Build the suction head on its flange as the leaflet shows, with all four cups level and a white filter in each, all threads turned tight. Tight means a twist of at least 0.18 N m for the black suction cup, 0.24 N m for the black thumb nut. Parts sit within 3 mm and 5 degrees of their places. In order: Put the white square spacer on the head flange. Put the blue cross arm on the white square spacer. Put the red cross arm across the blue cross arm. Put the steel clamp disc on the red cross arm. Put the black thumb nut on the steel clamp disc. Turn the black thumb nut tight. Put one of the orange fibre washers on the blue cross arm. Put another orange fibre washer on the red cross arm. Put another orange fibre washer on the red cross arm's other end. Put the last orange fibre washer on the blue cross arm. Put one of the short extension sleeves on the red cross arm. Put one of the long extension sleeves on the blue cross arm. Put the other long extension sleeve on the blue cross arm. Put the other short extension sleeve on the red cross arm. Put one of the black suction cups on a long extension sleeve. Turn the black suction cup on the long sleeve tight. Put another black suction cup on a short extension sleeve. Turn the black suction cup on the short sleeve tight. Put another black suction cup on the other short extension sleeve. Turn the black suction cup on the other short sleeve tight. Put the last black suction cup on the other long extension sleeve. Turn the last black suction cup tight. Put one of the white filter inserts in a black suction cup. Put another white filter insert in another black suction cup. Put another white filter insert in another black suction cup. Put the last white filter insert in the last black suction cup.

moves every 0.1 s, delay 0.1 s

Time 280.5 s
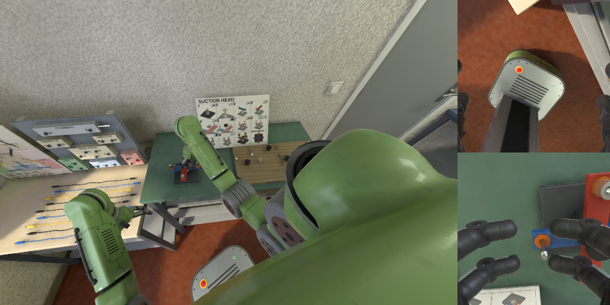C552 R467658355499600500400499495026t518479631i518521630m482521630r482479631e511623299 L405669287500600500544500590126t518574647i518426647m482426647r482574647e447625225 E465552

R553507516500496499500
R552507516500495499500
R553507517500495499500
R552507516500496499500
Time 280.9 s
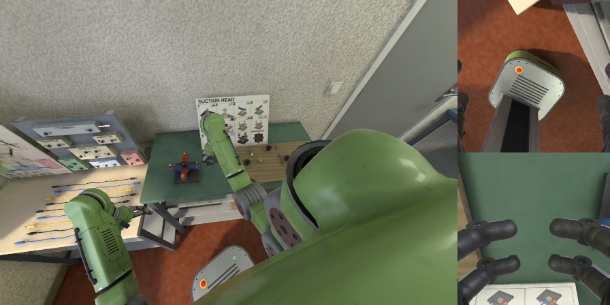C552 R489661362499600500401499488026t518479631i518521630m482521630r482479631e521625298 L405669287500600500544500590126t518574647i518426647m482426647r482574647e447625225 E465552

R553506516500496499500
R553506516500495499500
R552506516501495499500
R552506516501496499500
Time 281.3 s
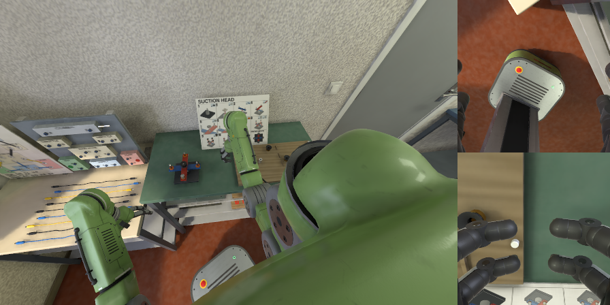C552 R510664369500600499402499481026t518479631i518521630m482521630r482479631e528625298 L405669287500600500544500590126t518574647i518426647m482426647r482574647e447625225 E465552

R552507516500496500500
R552508516500496500500
R551508516501496499500
R547510514501496499500
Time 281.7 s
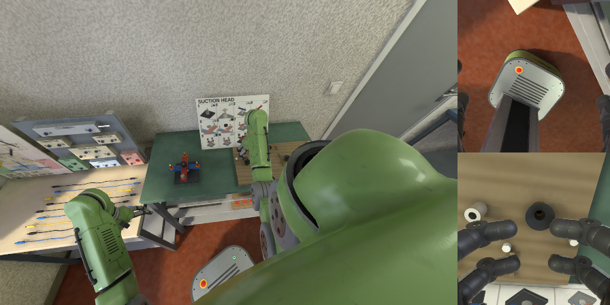C552 R532667376499600499403499476026t518479631i518521630m482521630r482479631e534626302 L405669287500600500544500590126t518574647i518426647m482426647r482574647e447625225 E465552

R537511510501497499500
R524511506501498499500
R511506502
R503501500
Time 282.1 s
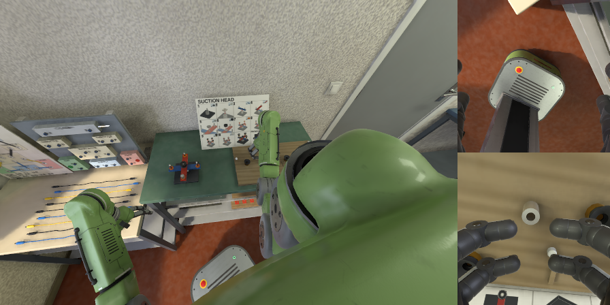C552 R545672381500600500404499472026t518479631i518521630m482521630r482479631e538626306 L405669287500600500544500590126t518574647i518426647m482426647r482574647e447625224 E465552

hold
hold
Re499476497
hold
R499499499
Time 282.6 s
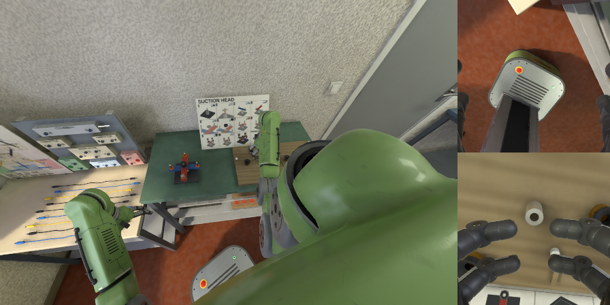C552 R546672381500600500404500472026t518479631i518521630m482521630r482479631e539627306 L405669287500600500544500590126t518574647i518426647m482426647r482574647e447625225 E465552

hold
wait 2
R500506499
R500513499
R499517499
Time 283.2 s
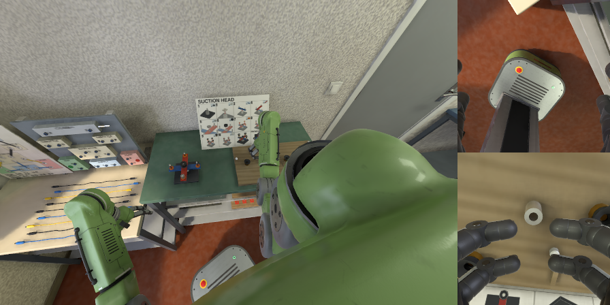C552 R546673381500600500404500472026t518479631i518521630m482521630r482479631e539627306 L405669287500600500544500590126t518574647i518426647m482426647r482574647e447625225 E465552

R500516499
R500512499
R500507498
hold
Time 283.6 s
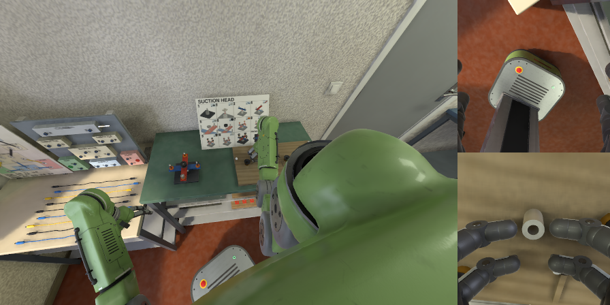C552 R545679381500600500404500472026t518479631i518521630m482521630r482479631e539630305 L405669287500600500544500590126t518574647i518426647m482426647r482574647e447625224 E465552

R500501498
hold
Rt500504500i500497500m500497500r500503500
Rt500506500i500495500m500495500r500505500
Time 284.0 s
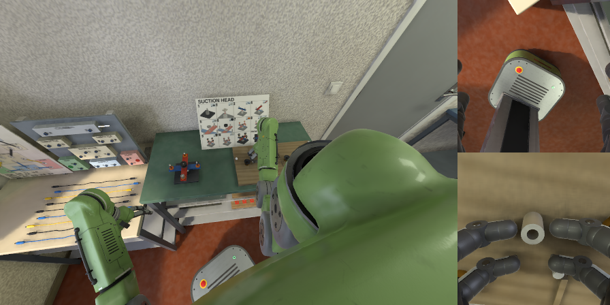C552 R545680381500600500404500472026t518479631i518521630m482521630r482479631e539630305 L405669287500600500544500590126t518574647i518426647m482426647r482574647e447625225 E465552

Rr500505500
Rt500503500i500495500m500495500r500505500
Rt500502500i500495500m500495500r500505500
Rt500498500i500501500m500495500r500505500
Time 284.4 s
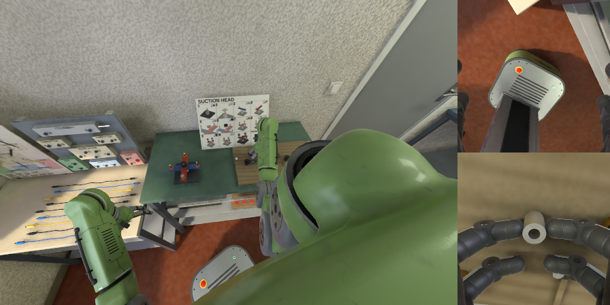C552 R545680381500600500404500472015t518485631i518516631m482516630r482484631e539630305 L405669287500600500544500590126t518574647i518426647m482426647r482574647e447625225 E465552

R500499499i500501500m500495500r500505500
Rm500495500r500505500
Rm500495500r500505500
Rm500495500r500505500
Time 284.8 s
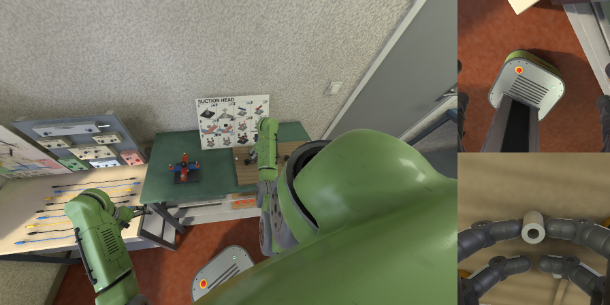C552 R545680381500600500404500472017t518483631i518516631m482510631r482490631e539630305 L405669287500600500544500590126t518574647i518426647m482426647r482574647e447625225 E465552

Rt500503499i500498499m500499499r500501499
Rt500505498i500494497m500496497r500504497
Rt500506500i500495500m500497500r500503500
Rt500501500i500499500m500498500r500502500
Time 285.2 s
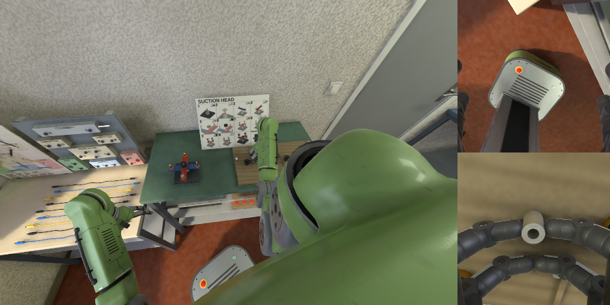C552 R545680381500600500404500472014t518485630i518515630m482507630r482493630e539630305 L405669287500600500544500590126t518574647i518426647m482426647r482574647e447625225 E465552

Rt500503499i500496498m500496498r500505498
Rt500505497i500492495m500492495r500508495
Rr500508494
Rt500506497i500491496m500491495r500509495
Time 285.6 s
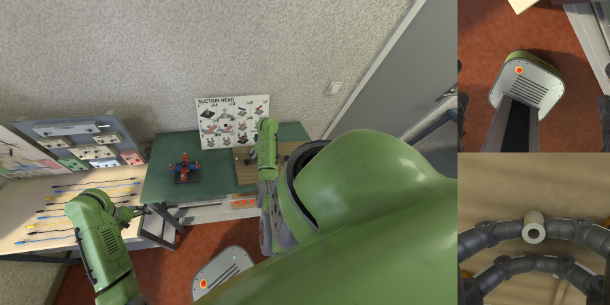C552 R545680381500600500404500472013t518486631i518515630m482506630r482494631e539630305 L405669287500600500544500590126t518574647i518426647m482426647r482574647e447625225 E465552

hold
hold
R498491499
R494482498500499500500
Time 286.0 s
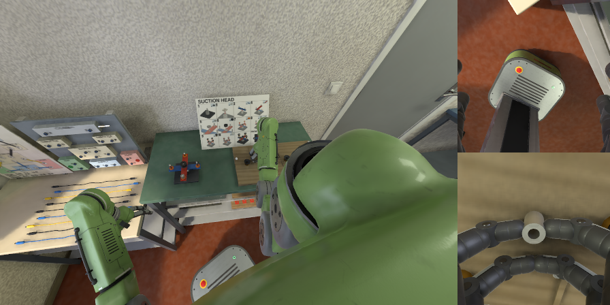C552 R545680381500600500404500472012t518487631i518515630m482506630r482494630e539630305 L405669287500600500544500590126t518574647i518426647m482426647r482574647e447625225 E465552

R481476496500498500500
R467476494500497500500
R457478492500497500500
R452481491499497500500
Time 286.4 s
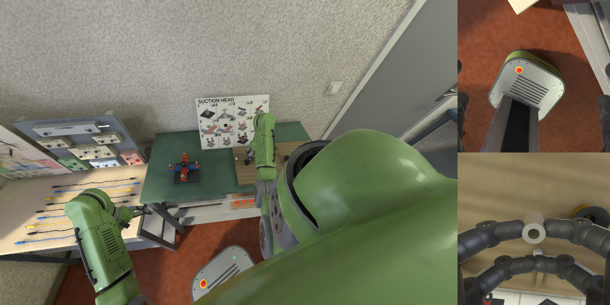C552 R538672380500600501405500469012t518487631i518515630m482506630r482494630e536628304 L405669287500600500544500590126t518574647i518426647m482426647r482574647e447625225 E465552

R449484491499496500500
R448486491499496501500
R448488491500496501500
R448489491500496501500
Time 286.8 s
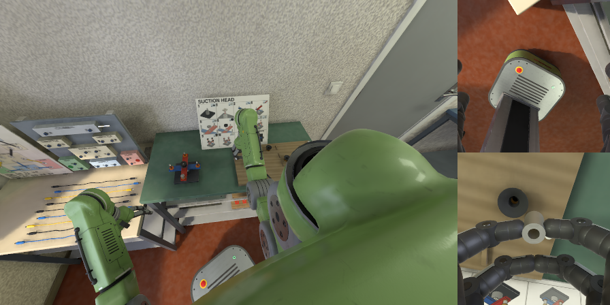C552 R518665376501600500407501464012t518487631i518515630m482506630r482494630e530625304 L405669287500600500544500590126t518574647i518426647m482426647r482574647e447625225 E465552

R448490491500496501500
R447490491500496501500
R447490491500496500500
R448491491500496500500
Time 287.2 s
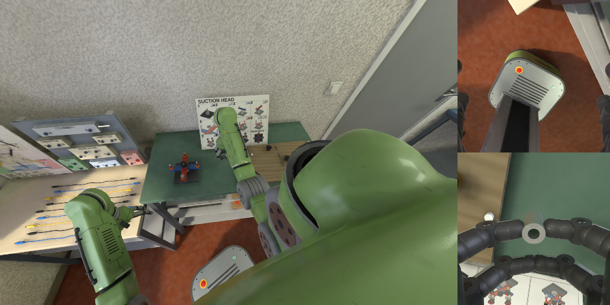C552 R496661373500600500409500459012t518487631i518515630m482506630r482494630e522623305 L405669287500600500544500590126t518574647i518426647m482426647r482574647e447625225 E465552

R448491491500496501500
R448492491500496501500
R448493491500496501500
R448493491500496501500
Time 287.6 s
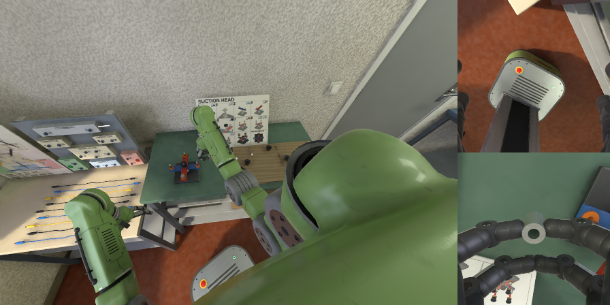C552 R474658370501600500411501454012t518487631i518515630m482506630r482494630e512620308 L405669287500600500544500590126t518574647i518426647m482426647r482574647e447625225 E465552

R448494491500496501500
R448494491500496501500
R447495491500496501500
R448496491501496501500
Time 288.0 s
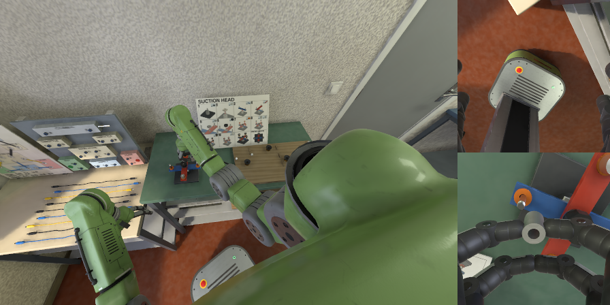C552 R452656366501600500414501449012t518487631i518515630m482506630r482494630e500616311 L405669287500600500544500590126t518574647i518426647m482426647r482574647e447625224 E465552

R449499492501496501500
R453502492500496502500
R465505494500497502500
R478507496
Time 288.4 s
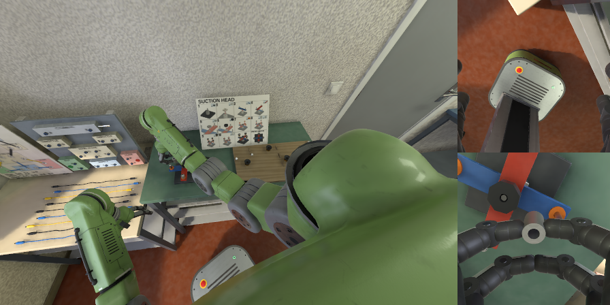C552 R431656363501600499417501444012t518487631i518515630m482506630r482495630e487610313 L405669287500600500544500590126t518574647i518426647m482426647r482574647e448625224 E465552

R491505498
hold
R502500500
hold
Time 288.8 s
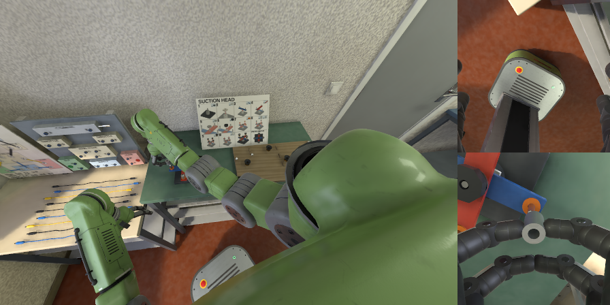C552 R424658362500600500418500443012t518487631i518515630m482506630r482495630e483609313 L406669287500600500544500590126t518574647i518426647m482426647r482574647e448625224 E465552

hold
R502500501
R502502501
R502506500
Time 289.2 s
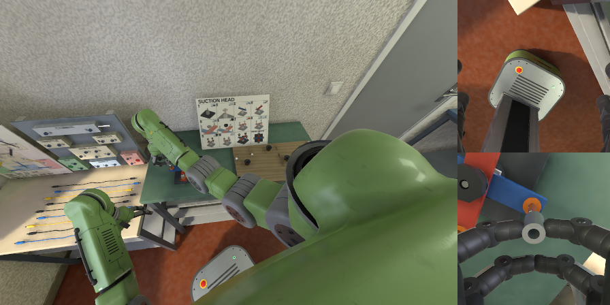C552 R424658362500600500418500443012t518487631i518515630m482506630r482495630e483609314 L405669287500600500544500590126t518574647i518426647m482426647r482574647e448625224 E465552

R502509499
R501512499
R501514499
R501516500
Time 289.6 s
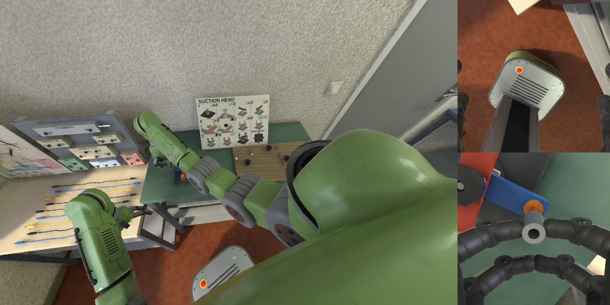C552 R425662362500600500418500443012t518487631i518515630m482506630r482495630e483610313 L405669287500600500544500590126t518574647i518426647m482426647r482574647e447625224 E465552

R501516500
R501510500
R501504499
R501501499
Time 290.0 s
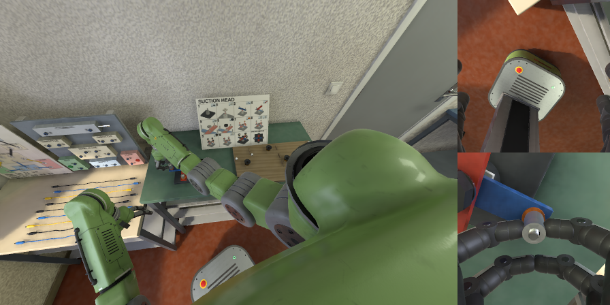C552 R425668362500600499418500443012t518487630i518515630m482506630r482495630e484612313 L405669287500600500544500590126t518574647i518426647m482426647r482574647e447625224 E465552

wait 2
Rt500503499i500495499m500495498r500505498
Rt500499500i500499500m500499500r500501500
Ri500501500m500501500r500499500
Rt500498500i500502500m500502500r500498500
Ri500502499m500502499r500498499
Rt500497499i500503499m500503499r500497499
Rt500494500i500506500m500511500r500489500
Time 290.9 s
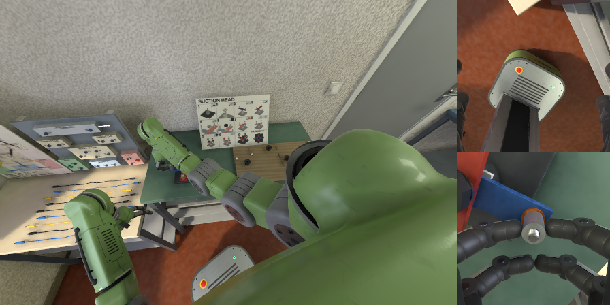C552 R425669362500600500418500443017t518484631i518517630m482508631r482492631e484612313 L405669287500600500544500590126t518574647i518426647m482426647r482574647e447625224 E465552

Rt500496500i500504500
Rt500499500i500501500r500492500
Ri500498500
hold
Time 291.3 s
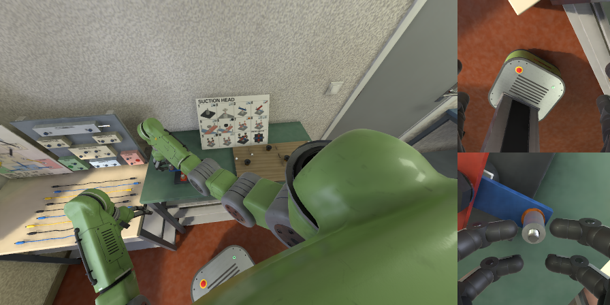C552 R425669362500600500418500443024t518480630i518520630m482519631r482482631e484612313 L405669287500600500544500590126t518574647i518426647m482426647r482574647e447625224 E465552

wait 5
R503499500
hold
hold
hold
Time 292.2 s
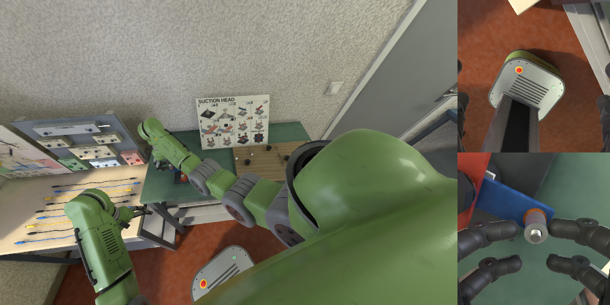C552 R425669362500600500418500443022t518481630i518519630m482519631r482481631e484613313 L405669287500600500544500590126t518574647i518426647m482426647r482574647e448625224 E465552

R501490499
R501479499
R502472499
R507474499500499500500t500498500i500502500m500502500r500498500
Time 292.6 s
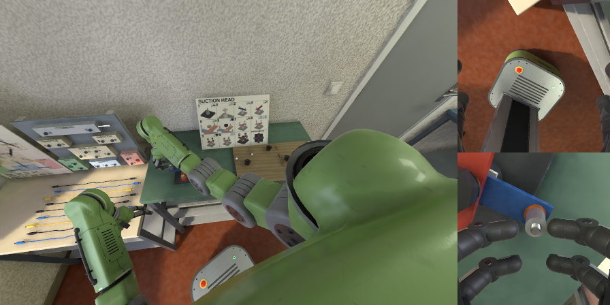C552 R425665362500600500418500443022t518481630i518519630m482519631r482481631e484612313 L405669287500600500544500590126t518574647i518426647m482426647r482574647e448625224 E465552

R520478501500497500500
R534484504500495499500
R546491505500493499500
R554495506500492499500
